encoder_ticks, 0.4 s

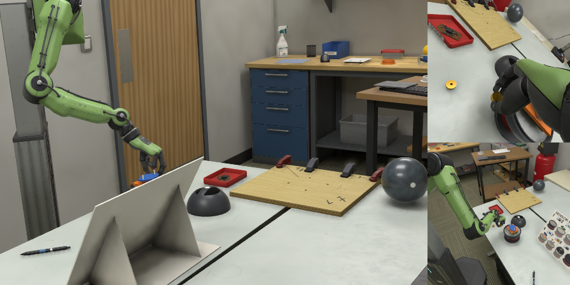R joints -27 29 96 -39 48, 312 -370 843, -1 1 -100, 89 -46 -1, 19, tips 15 32 124, 24 66 125, 6 65 125, -10 43 56. Torso joints 904. Base. Camera 134 -2298 1446, 20 95 -25, 97 -22 -5
1738,2383,3137,1607,2595,19,15,32,124,24,66,125,6,65,125,-10,43,56,904,0,0,2048

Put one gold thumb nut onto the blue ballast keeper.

1613,2567,3256,1527,2880,3,17,40,121,23,60,124,6,60,124,-10,43,56,904,0,0,2048
